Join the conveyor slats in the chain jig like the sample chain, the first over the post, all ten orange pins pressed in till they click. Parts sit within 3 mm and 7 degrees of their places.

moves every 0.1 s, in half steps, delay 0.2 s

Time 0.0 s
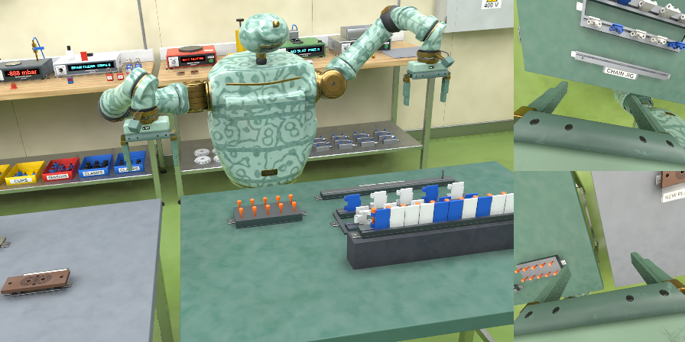C525 R424624546501600500401500486110e387597602 L625613622501600500401501486110e615558694

hold
R501494502 L501494502
R499482503e501482504 L499484503e492478503
R499468503e503466508 L499470504e491458503
R499456504e505454509 L499456504e491446503
R501448504498500501500e507448508 L499448504498500501500e490444501
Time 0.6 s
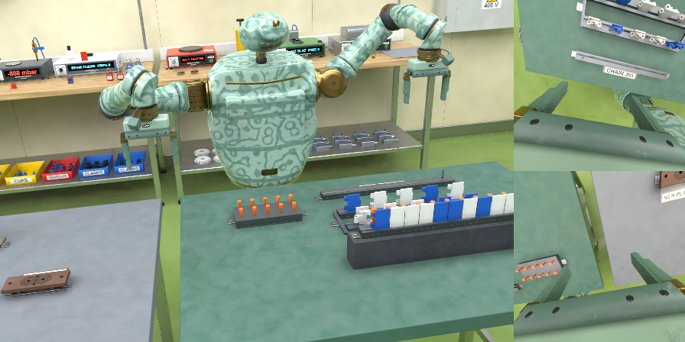C525 R424621547501600500401500486110e388593603 L625610622501600500401501486110e614553694

R500444500e507446508 L501446502e490444501
R500450500e507450508 L500450500e496450499
R499458503e506454506 L500456500e499454498
R500456500e506452506 L500456500e500456500
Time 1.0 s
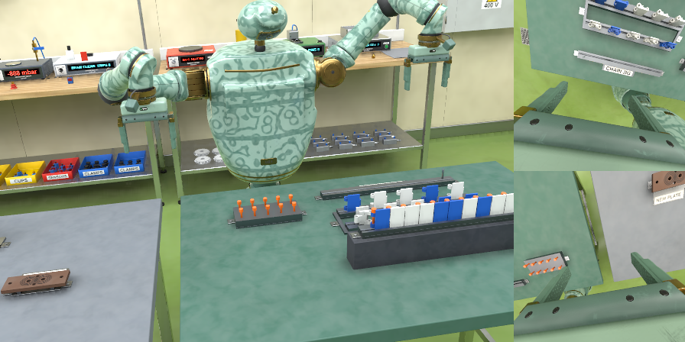C525 R424610547500600499401500486110e389582604 L625599622500600499401500486110e612542695

R500456500e506452506 L500456500e498454501
R500454500e506452506 L500456500e500454500
R500456500e508452506 L500456500e499454498
R500458500e508452506 L500456500e499456498
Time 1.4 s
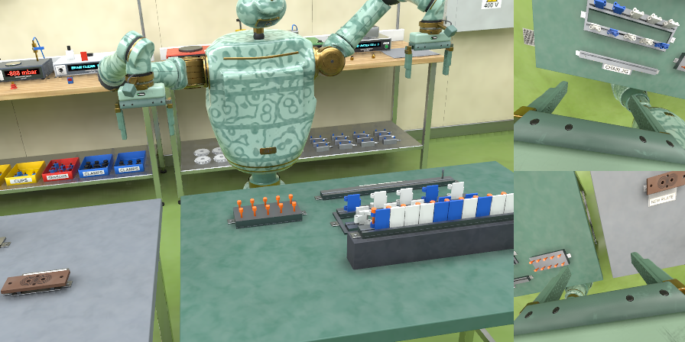C525 R424599547500600499401500486110e391572606 L625588622500600499401500486110e612532694

R500458500e506452504 L500456500e499456498
R500460500e506454504 L500460500e499456498
R500468500e505462502 L500470500502500499500e503460497
R499482498502500499500e503474503 L500480500e503472497
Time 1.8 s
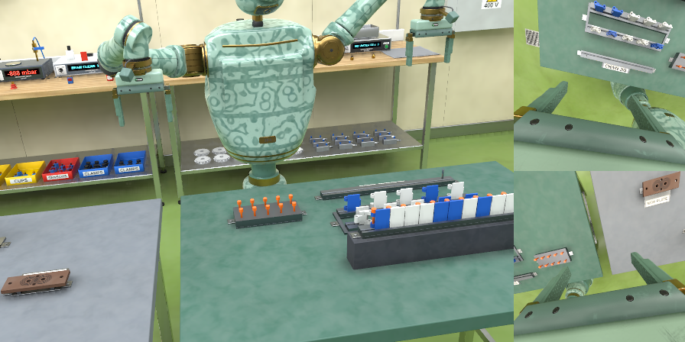C525 R424592547500600499401500486110e392562607 L625581622500600499401500486110e612522694

L499494498e502488499
hold
L500498500
hold
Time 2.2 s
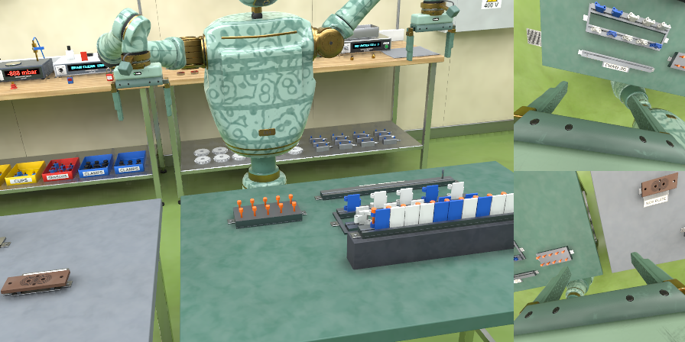C525 R424590546501600500401501486110e393559607 L625579622501600500401501486110e613519693

hold
B500500496
B501500483
B501500465
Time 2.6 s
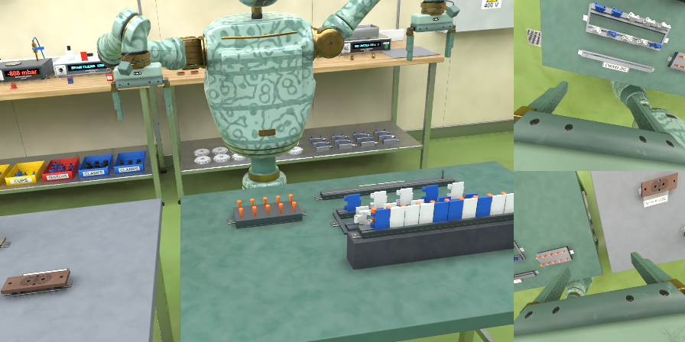C525 R424590547501600500401501486110e393559607 L625578621501600500401501486110e613519693

B501500450
B501501445
B502501450
B502500465
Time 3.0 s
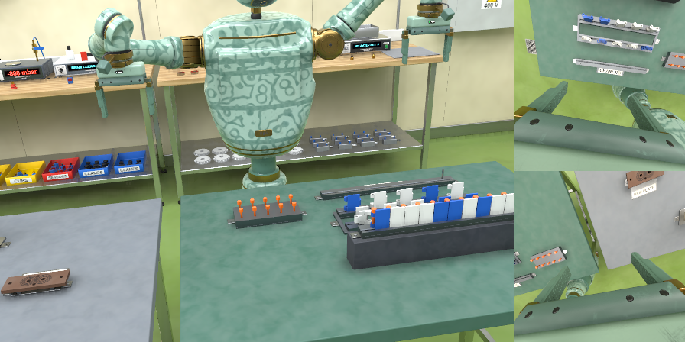C525 R406590556501600500400501499110e383559621 L615578605501600500400501499110e612519678

B501500484
hold
hold
hold
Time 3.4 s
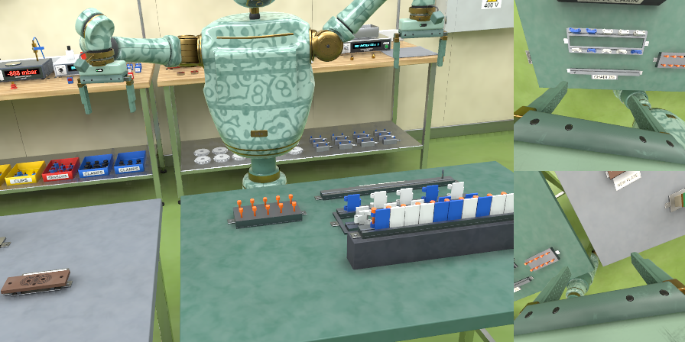C525 R398590562501600500400501505110e379559627 L610578597501600500400501505110e611519670

hold
hold
R501500508 L506516498500502500460e518520498
R502498518 L518536496500508500460e536542494
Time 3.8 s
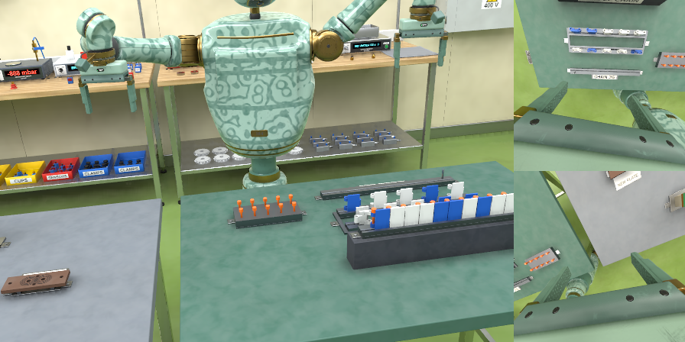C525 R398590562501600500400501505110e379559627 L610578597501600500400501505110e611519670

R502498531 L531566492500524500460e553566488
R502498542 L542592486500544500460
R500500549 L549610483500562500461
R499498553 L551618483500574500500
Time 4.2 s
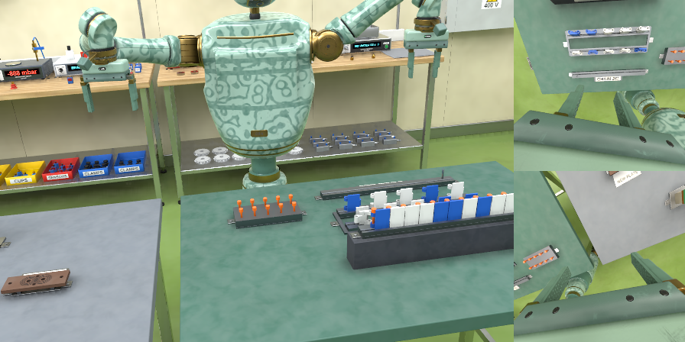C525 R398590568500600500400500505110e375560632 L616591595500600500403500522030e622532667

R500498555 L553622482500578500500
R499498553 L554622479500578500500
R501500552 L554622479497578499500
R501498552 L556624483497578499500
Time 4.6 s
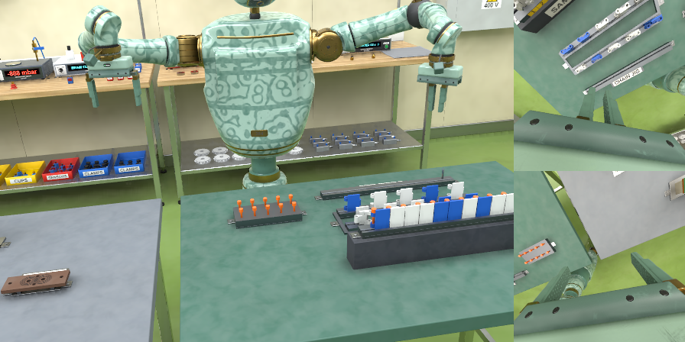C525 R398590579500600499400500505110e369561639 L627617591499600500428499570016e631557663

R499498553 L556622485500576500500e492502458
R499498553 L556620483499570498500e481468437
R498500551 L547614482497548499500e478486429
R501500546 L537604485497524499500
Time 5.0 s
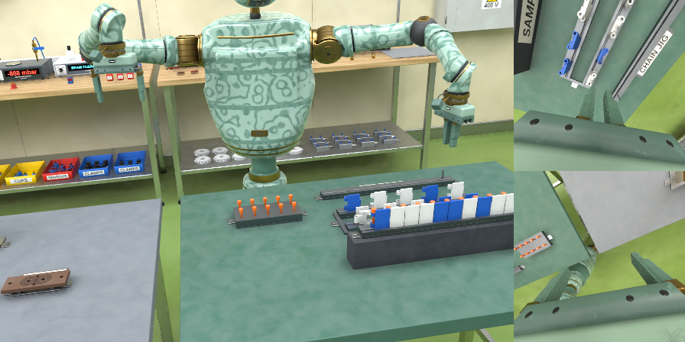C525 R398589591500600499400500505110e365563647 L640646587499600501479499598016e630562654

R502500535 L522582490
R500500523 L509554495
R498500513 L501526496
L499506498497500499500
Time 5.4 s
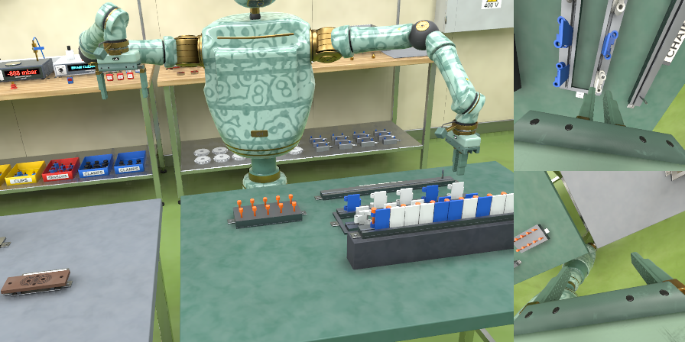C525 R399590597500600499400500505110e362564653 L644661586499600501485499599016e627566644

hold
hold
L503512497
L503524497497502499500
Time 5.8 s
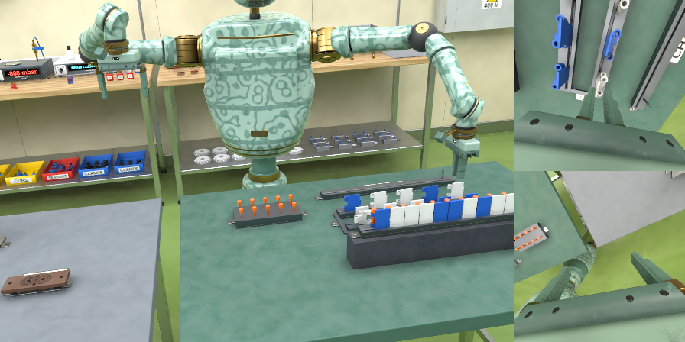C525 R398590598500600500400500505110e362564653 L643662586500600500485500599016e627566643

L501528497
L502526499498500501500
L500516500
L500506500
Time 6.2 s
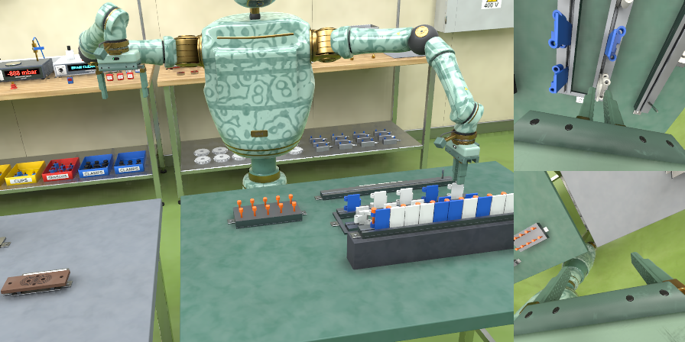C525 R398590598500600500400500505110e362564653 L644667585500600499486501599016e626568641

hold
L501500502
L500500500500500500484
hold
hold
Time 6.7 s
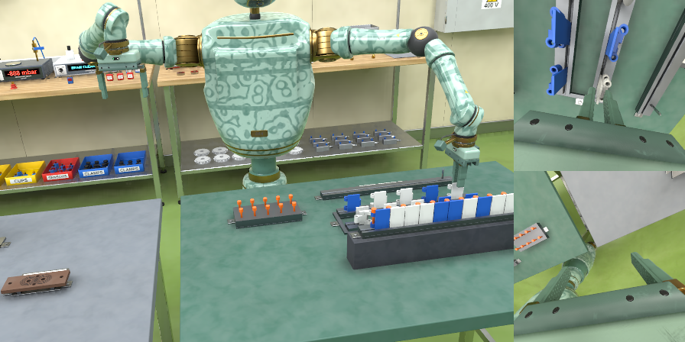C525 R398590598500600500400500505110e362564653 L644668585500600499486501599014e626569640

hold
L501496502
L499482503
L498468507
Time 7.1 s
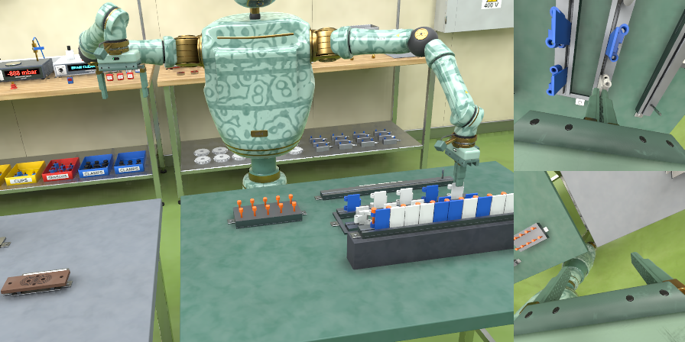C525 R398590598500600500400500505110e362564653 L644668585500600499486501599003e626569640

L498462524
L495466546
R501498502 L491478566e537542608
L487488574501502502500
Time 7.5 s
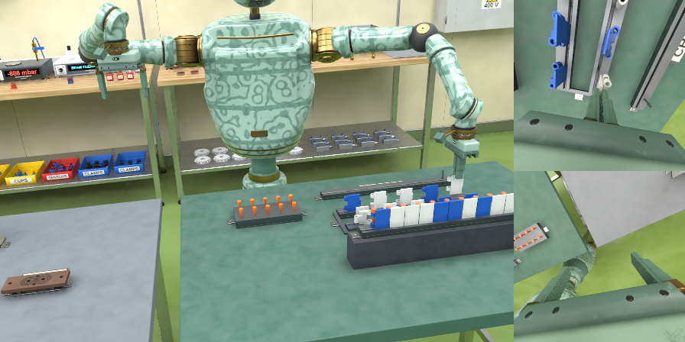C525 R398590598500600500400500505110e362564653 L643660591500600498486502599003e630567650

L487496579e507642637
L490504588e484622622
L498504594e478580603
L498502575
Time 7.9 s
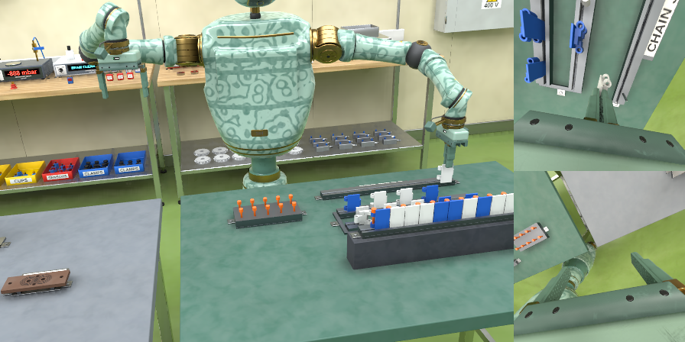C525 R399590598500600500400500505110e362564653 L641660609499600498486502599003e632591678

L498502549
L500502523
hold
hold
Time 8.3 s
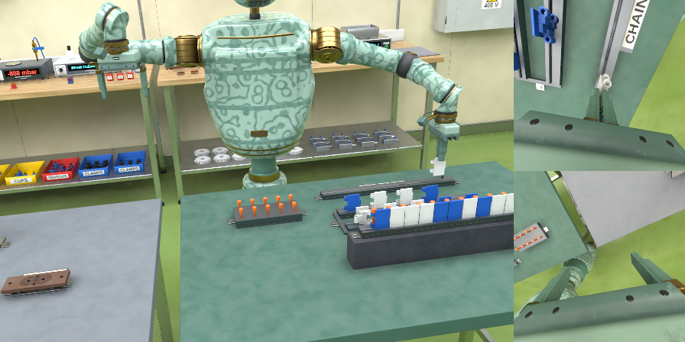C525 R399589598500600500400500505110e362564653 L641660617500600499486501599003e629598689

hold
L503506503500498500500
L503512503502498499500
L503514503
